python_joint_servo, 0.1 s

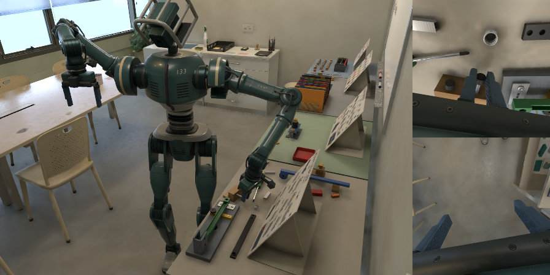R joints -20 138 37 106 -45 84 -142, 390 -253 483, 0 0 -100, 0 100 0, 110. L joints 51 76 -94 103 -93 53 83, 299 358 35, -13 -23 -97, 86 -50 0, 16. Torso joints 492. Base. Camera 1439 435 925, -87 -18 -46, -19 98 -3
right.servo_j([-0.341, 2.410, 0.637, 1.859, -0.787, 1.473, -2.477])
right.gripper.move(0.110)
left.servo_j([0.891, 1.318, -1.639, 1.794, -1.625, 0.918, 1.453])
left.gripper.move(0.016)
torso.move(0.492)
base.move(0.000, 0.000, 0.000)

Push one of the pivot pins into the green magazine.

left.servo_j([0.894, 1.317, -1.629, 1.750, -1.589, 0.930, 1.398])
left.gripper.move(0.009)
